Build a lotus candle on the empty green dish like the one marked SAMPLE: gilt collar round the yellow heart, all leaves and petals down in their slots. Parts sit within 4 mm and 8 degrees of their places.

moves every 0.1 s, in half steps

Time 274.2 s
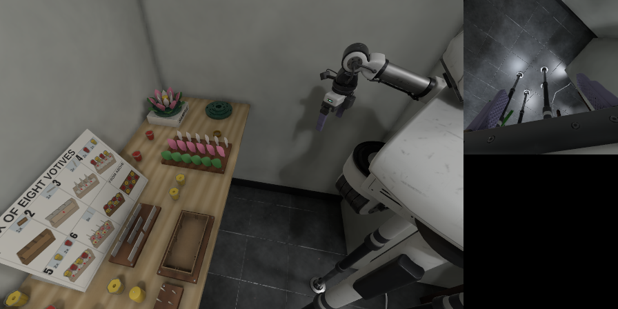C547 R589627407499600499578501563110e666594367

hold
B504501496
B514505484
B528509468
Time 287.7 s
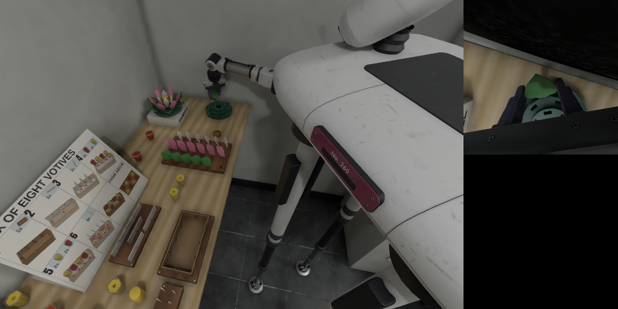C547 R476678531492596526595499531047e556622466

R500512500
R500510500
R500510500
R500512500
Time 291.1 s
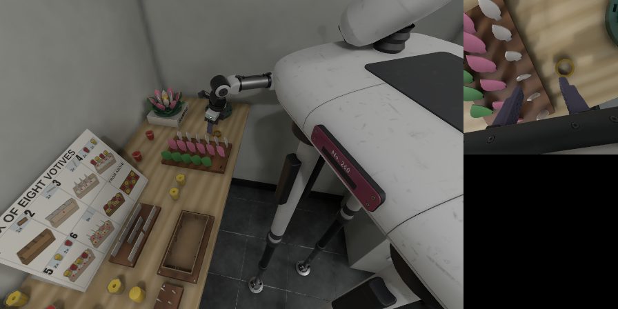C547 R479667443479598508537500593058e577619467

R494502356498468498500e441500502
R492506363498478498500e426498499
R488520376e420502497
R485532401
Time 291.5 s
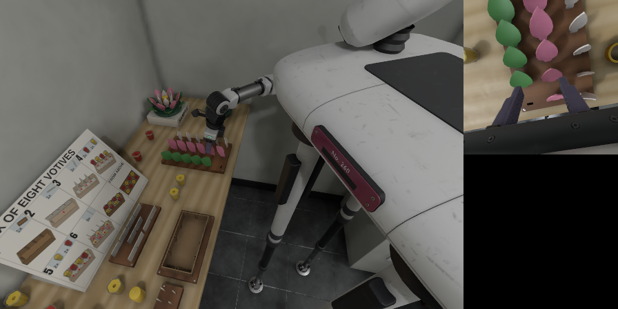C547 R478668418479598504521501598058e562620467

R486540446500500500500
R490538482
R495522497
hold
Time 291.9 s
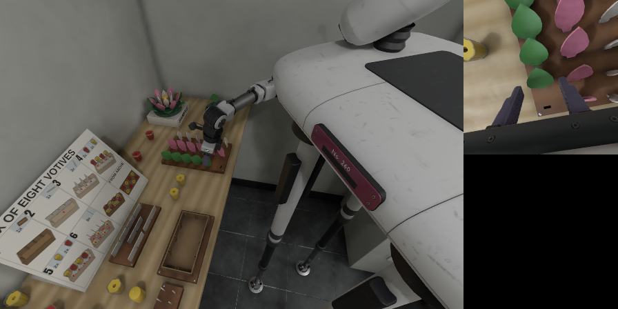C547 R476676408480598504521501598058e555623465

R500500500
hold
R498504502
R496512503
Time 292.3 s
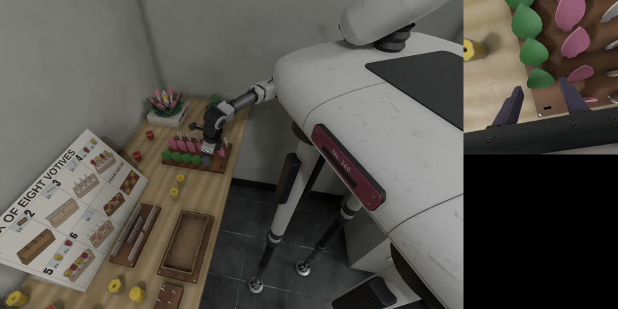C547 R476676407480598503521501598058e555623465

R496522501
R496526501498498500500
R494526501
R494522501
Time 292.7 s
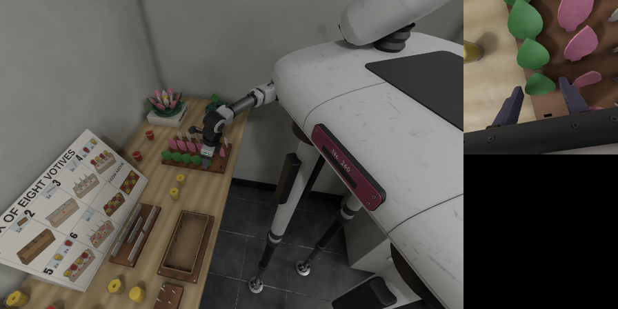C547 R475681408479598502520502598058e555626465

R498518500500500500486
hold
R500502500
hold
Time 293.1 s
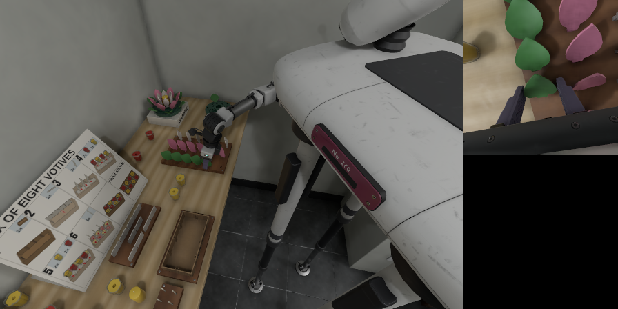C547 R475683408479598502520502598047e555627465

hold
hold
R500494500
R500478500e498482502
R499456504e498472502
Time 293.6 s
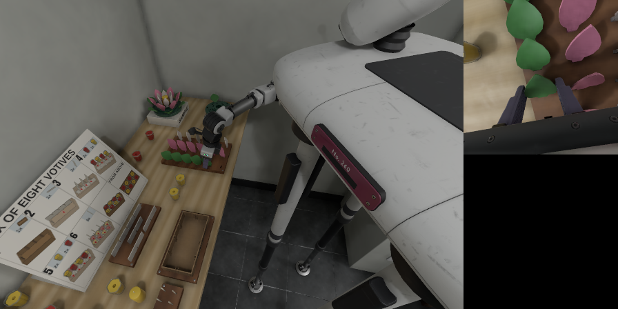C547 R475681408479598502520502598046e555626465

R496430521e505462503
R493418544e524458507
R492424577
R490438606500502502500
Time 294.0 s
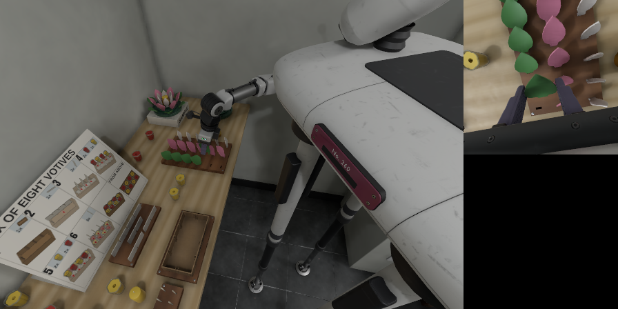C547 R473666417479598503520502598046e559618466

R489458621
R486470628502500502500e542492503
R486480630e533494503
R487488632502500502500e527500502
